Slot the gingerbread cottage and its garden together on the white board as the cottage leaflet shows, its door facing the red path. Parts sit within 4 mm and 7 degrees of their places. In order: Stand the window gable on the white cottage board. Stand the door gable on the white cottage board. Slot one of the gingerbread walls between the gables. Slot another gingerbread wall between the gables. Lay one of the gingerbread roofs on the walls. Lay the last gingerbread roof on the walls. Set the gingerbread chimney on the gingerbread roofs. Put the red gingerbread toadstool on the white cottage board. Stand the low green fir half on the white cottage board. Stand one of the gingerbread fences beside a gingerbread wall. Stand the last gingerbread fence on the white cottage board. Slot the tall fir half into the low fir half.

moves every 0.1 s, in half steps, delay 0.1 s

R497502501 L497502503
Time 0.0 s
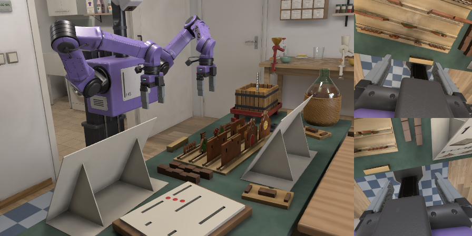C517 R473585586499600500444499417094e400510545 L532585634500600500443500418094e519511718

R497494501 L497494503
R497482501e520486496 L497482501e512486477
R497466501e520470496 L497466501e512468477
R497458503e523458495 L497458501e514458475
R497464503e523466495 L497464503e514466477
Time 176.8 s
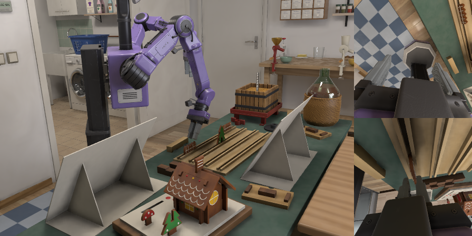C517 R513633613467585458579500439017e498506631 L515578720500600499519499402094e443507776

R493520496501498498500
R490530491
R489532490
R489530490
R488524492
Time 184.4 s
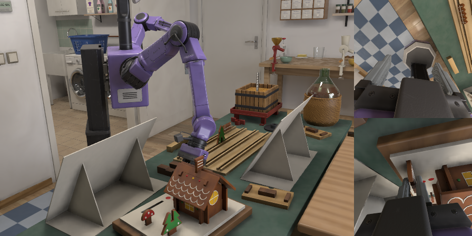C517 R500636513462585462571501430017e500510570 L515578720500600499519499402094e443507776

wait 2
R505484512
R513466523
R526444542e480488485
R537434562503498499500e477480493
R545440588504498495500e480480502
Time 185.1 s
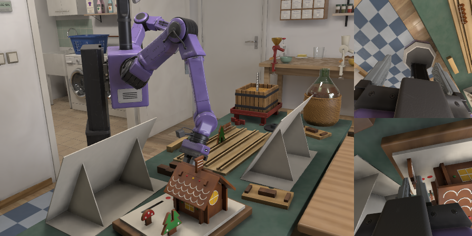C517 R502633514462585462572500430017e498506572 L515578720500600499519499402094e443507776

R548454610506498494500
R548472629509498492500
R548482637511496491500
R547490639512496489500
R545492641512496489500
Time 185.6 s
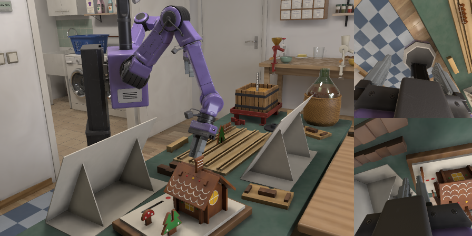C517 R513622538467588465573500431017e492496583 L515578720500600499519499402094e443507776

R545492641511498491500
R546492643511498491500
R548492644512498489500e527520496
R547492646514498490500
R547490646514498490500
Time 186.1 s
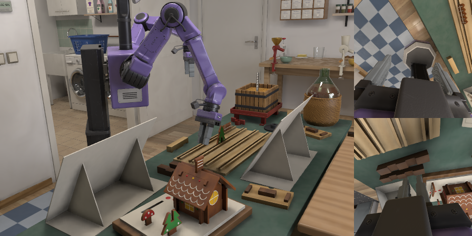C517 R523620567474592471574499433017e491493593 L515578720500600499519499402094e443507776

R545490645514496490500
R547490646514496490500
R547492646514496490500
R547492646514498490500
R545490645514498490500
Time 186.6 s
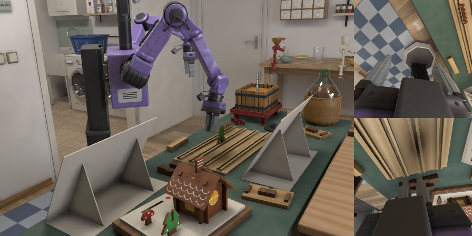C517 R533618596482596478576499435017e492493601 L515578720500600499519499402094e443507776

R545490645514498490500
R545490645514498490500
R545490645514498490500
R547490646514496490500
R545490645513496492500
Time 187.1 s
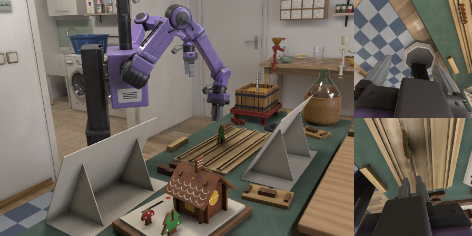C517 R543616625489598486577499436017e495496612 L515578720500600499519499402094e443507776

R546490643513496492500
R546492643514498490500
R545498639514498490500
R542518629513498492500
R536542615511498493500
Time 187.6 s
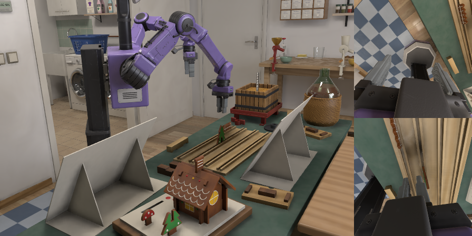C517 R553614655496600494579500438017e499504624 L515578720500600499519499402094e443507776

R527570586508498494500
R516586560506500494500
R508582532
R503566516503500497500
R499540508
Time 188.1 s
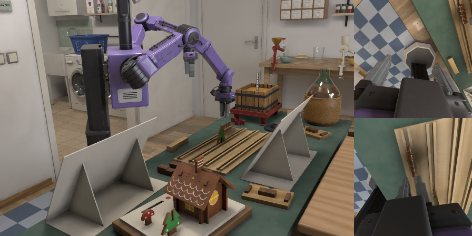C517 R558627672499600499579500439017e505518634 L515578720500600499519499402094e443507776

hold
hold
hold
hold
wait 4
R496498505500500500492
